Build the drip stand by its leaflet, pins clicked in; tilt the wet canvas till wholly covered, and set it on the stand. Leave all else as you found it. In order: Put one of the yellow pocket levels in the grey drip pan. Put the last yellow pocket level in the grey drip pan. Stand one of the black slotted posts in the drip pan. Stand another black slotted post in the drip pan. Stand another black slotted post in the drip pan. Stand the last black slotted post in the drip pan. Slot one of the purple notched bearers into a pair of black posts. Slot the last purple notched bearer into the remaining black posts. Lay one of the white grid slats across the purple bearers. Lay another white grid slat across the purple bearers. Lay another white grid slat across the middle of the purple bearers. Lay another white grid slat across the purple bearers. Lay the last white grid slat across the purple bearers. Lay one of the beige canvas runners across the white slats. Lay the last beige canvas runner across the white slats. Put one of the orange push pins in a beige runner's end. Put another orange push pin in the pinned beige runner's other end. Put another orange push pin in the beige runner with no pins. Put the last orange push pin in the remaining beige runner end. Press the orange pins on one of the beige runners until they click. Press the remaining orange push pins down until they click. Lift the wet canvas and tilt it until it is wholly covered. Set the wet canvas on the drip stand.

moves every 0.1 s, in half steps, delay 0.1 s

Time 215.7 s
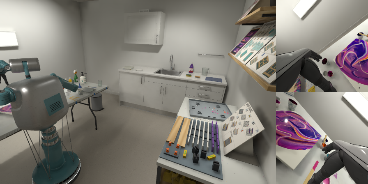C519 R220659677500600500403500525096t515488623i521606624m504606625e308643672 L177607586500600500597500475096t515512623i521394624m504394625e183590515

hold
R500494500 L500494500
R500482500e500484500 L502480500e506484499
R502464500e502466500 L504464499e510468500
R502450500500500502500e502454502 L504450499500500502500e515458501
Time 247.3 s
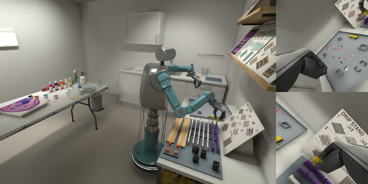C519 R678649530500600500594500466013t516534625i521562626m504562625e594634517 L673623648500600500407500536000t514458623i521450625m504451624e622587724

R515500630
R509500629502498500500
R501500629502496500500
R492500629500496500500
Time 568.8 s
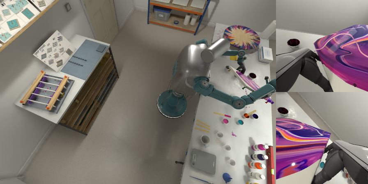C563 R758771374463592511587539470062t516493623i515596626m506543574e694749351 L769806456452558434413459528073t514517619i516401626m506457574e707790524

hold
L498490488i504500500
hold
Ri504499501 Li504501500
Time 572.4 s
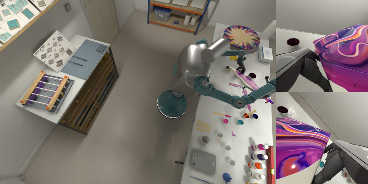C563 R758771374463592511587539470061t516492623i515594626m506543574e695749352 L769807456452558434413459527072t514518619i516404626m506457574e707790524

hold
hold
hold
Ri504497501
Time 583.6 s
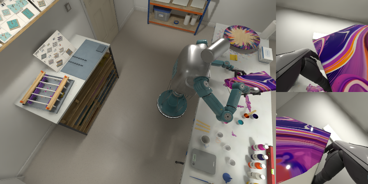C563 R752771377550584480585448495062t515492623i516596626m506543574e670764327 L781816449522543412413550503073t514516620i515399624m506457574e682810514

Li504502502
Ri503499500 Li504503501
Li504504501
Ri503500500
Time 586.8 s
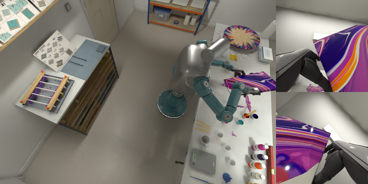C563 R752771377550584480586449495062t515492623i516596626m506543574e670763327 L781816449523543412413550502074t515518619i516400626m506457574e682810514

Li505492497
Li505492497
Ri503500500 Li505492497
Li505492497
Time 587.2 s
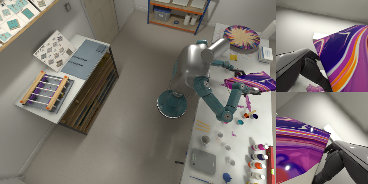C563 R752771377550584480585448495062t515492623i516596626m506543574e670764327 L781816449522543412413550502074t515516620i516398625m506457574e682810514

Li505492497
Ri503501500 Li505491497
hold
Li505492497
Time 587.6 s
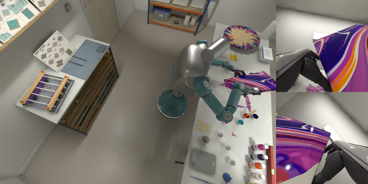C563 R752771377550584480585448495062t515493623i516596626m506543574e670764327 L781816449522543412413550503075t514515620i516394624m506457574e682810514

hold
hold
hold
Ri503500500
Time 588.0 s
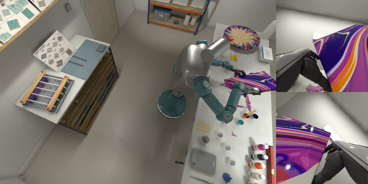C563 R752771377550584480585448495062t515493623i516596626m506543574e670764327 L781816449522543412413550503075t514515620i516393623m506457574e682810514

Li504495498
Ri503499501
hold
hold
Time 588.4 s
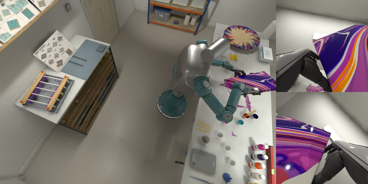C563 R752771377550584480585448495062t515493623i515597626m506543574e670764327 L781816449522543412413550503075t514516620i515394624m506457574e682810514

hold
R501510506502496502500 L497486493506502497500
R502516502506496501500i503500500 L495480495509500494500i505495499
R502524498512494500500 L494470499513498493500
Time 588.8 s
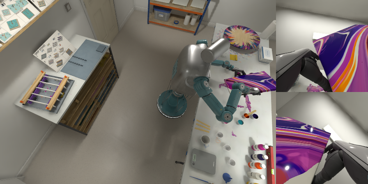C563 R752772376551584482585448495062t516492623i515596626m506543574e668764326 L781815450523545414414551504075t514516620i515394624m506457574e682810516

R503530495518492497500i504501500 L491464504517498493500
R507540493524490496500 L489456508523496492500
R509548492528490495500 L487450509529494490500
R511554492531488494500 L487444509533492490500
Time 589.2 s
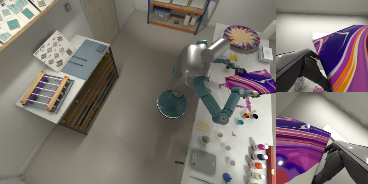C563 R754779373554584498583446490062t515493623i515597626m506543574e660768322 L780809454528557423416553509075t514515620i515393623m506457574e682809521

R511556494533486494500 L485440507533492490500
R512556500535486493500 L485438505535492489500i506497499
R513556504533486494500 L484438503535492491500
R514556510533486494500 L484438499535492491500
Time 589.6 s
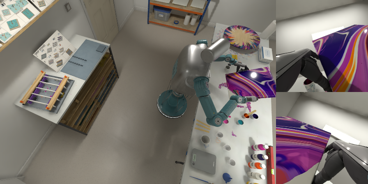C563 R756790371558579521582445483062t515493623i515597626m506543574e650773320 L778798458536572441417554516074t514515620i515394623m506457574e682809519

R514554512533488494500 L480440494535492489500i506498500
R515554515535486491500 L480440490535492489500i505499500
R516552519535486491500 L479442488535492491500
R517550523533486492500 L479444484535492491500
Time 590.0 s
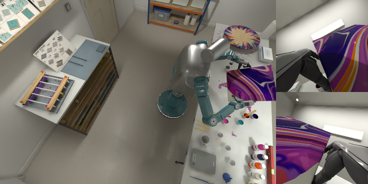C563 R760802372559568544580445476062t516493623i515597626m506543574e647782325 L775787459544581462419554523074t514515620i516396624m506457574e688807516

R517548527533486492500 L478446482535492491500i505499500
R518544529533488492500 L477448478535492491500i505500501
R516538532531488492500i505500500 L477452478533494492500i505501501
R514530530525488491500 L479460477527494493500i504502501
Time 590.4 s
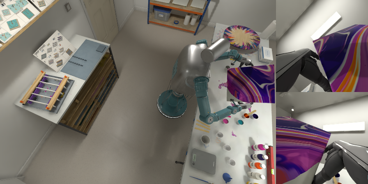C563 R763812376559553562579448468062t516493623i515597626m506543574e647792333 L771777458551585485420553529074t514516620i516397624m506457574e698802511

R513522528521490492500 L484470479524496496500i504501500
R509514525515492495500i505500501 L488480482518498497500i504501501
R506506521509494496500 L491488485512500498500i503502501
R503496518i504499501 L493494487i503503501
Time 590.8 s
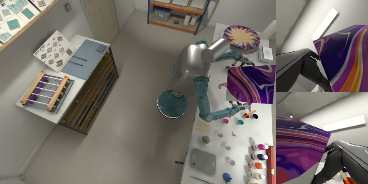C563 R765816378557543570579450465062t516493623i516597626m506543574e650796338 L770771456553584497421551532074t515517619i516399625m506457574e703798507

R503492514502498498500 L494498489504502499500i503501500
Li503500500
R501490514
Ri504500500 L499504494i503501500
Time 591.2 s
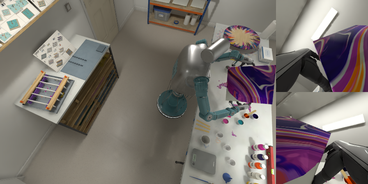C563 R765817379558542570579450465063t516492623i516597626m506543574e650796339 L769771456554584498421552533074t515518619i516400625m506457574e703798507

hold
Li502502501
hold
Li502503501
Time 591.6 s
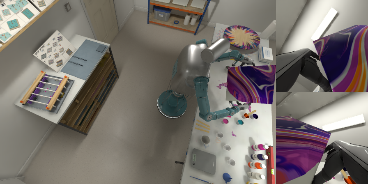C563 R765817379558542570579450465062t516492623i516596626m506543574e650797339 L769771456554584498421551533074t514518619i516401625m506457574e703798507

hold
hold
Li503502501
Li503503501
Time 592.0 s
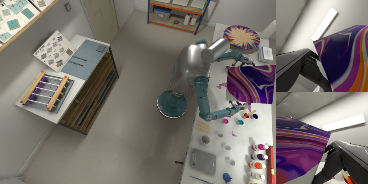C563 R765817379558542570579450465062t516492623i516596626m506543574e650796339 L769771456554584498421552533073t514518619i516403626m506457574e703798507

Ri504500500
hold
hold
Ri504500501 Li503503501
